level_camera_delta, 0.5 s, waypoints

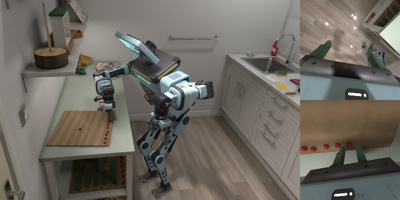R -253 930 1493, 0 100 1, -17 -1 99, 32. L 75 764 1046, 0 100 0, -54 0 84, 110. Base. Camera 977, 2 47 88, 100 -4 0

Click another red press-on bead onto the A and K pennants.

R499523499501500499500 L500500500 B500500500
